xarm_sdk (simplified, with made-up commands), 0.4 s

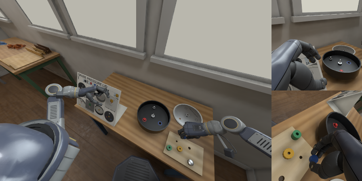R 330 -236 968, 0 0 -100, 1 100 0, 14, tips 15 33 124, 23 62 125, 6 62 125, -9 40 57, -21 40 52. L 378 275 1121, -10 -72 -68, -80 46 -38, 45, tips 15 -17 124, 24 -77 125, 6 -77 125, -10 -40 66, -22 -39 60. Base. Camera 109 17 1558, 65 15 -74, 23 -97 0
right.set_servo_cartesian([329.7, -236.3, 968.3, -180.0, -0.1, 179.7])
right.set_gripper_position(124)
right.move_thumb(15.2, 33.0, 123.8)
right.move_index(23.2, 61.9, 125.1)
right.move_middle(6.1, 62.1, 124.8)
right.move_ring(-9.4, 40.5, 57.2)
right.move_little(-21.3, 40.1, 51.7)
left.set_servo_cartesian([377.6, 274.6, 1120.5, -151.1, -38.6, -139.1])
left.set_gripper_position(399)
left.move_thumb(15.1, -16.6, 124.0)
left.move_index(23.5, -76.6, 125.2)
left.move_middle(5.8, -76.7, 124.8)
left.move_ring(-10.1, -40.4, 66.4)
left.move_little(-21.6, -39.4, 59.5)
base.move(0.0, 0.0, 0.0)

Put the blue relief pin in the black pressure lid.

right.set_servo_cartesian([374.6, -158.7, 992.8, -179.8, -0.3, 194.8])
right.set_gripper_position(0)
right.move_thumb(16.2, 43.0, 120.8)
right.move_index(22.8, 57.1, 123.9)
right.move_middle(6.0, 57.5, 123.0)
right.move_ring(-10.3, 42.1, 56.2)
right.move_little(-21.4, 41.3, 51.1)
left.set_servo_cartesian([377.3, 274.8, 1120.2, -151.1, -38.6, -139.1])
left.set_gripper_position(401)
left.move_thumb(15.2, -16.4, 124.0)
left.move_index(23.4, -76.6, 125.0)
left.move_middle(5.8, -76.8, 124.8)
left.move_ring(-10.2, -40.4, 66.6)
left.move_little(-20.9, -39.3, 59.4)
base.move(0.1, 0.1, 0.0)
